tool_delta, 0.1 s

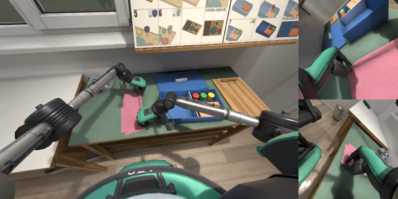R -17 543 227, -2 100 0, -99 -2 -11, 0, tips 17 41 123, 19 54 125, 6 45 63, -10 43 56, -22 42 51. L -47 543 443, 1 100 0, -98 1 -17, 0, tips 15 -33 124, 17 -46 124, 6 -45 63, -10 -43 56, -22 -42 51. Base. Head -8 49. Camera 568, 1 81 59, 100 -1 0

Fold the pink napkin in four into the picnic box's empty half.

R500500500t500516493i501484493m500500500r500500500l500500500 L500500500500500500506t501506500i498479502m500499507r500503508l500501504 B500500500 E499499
